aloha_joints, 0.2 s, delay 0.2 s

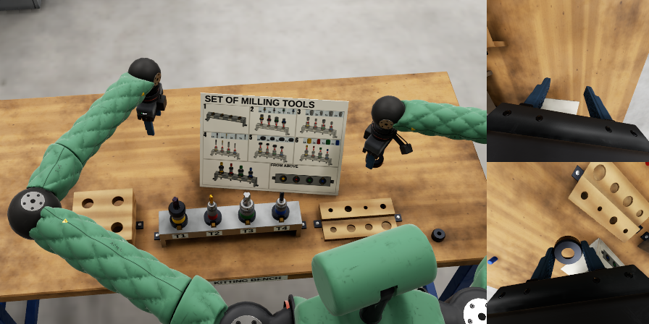R joints 101 49 -99 122 -85 86 -158, 648 -163 934, 1 0 -100, -77 64 -1, 50. L joints 110 62 -111 95 -81 85 108, 803 477 952, 0 0 -100, 97 -23 0, 65. Torso joints 566. Base. Camera -387 272 2426, 57 -3 -82, -5 -100 0
[1.914, 1.075, -1.938, 1.651, -1.419, 1.485, 1.878, 0.59, 1.758, 0.853, -1.723, 2.124, -1.487, 1.494, -2.755, 0.46, 0.566, 0.000, 0.000, 0.000]

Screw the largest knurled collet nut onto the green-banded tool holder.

[1.915, 1.075, -1.937, 1.652, -1.419, 1.486, 1.879, 0.59, 1.792, 0.719, -1.690, 2.174, -1.426, 1.493, -2.739, 0.37, 0.565, 0.000, 0.000, 0.000]
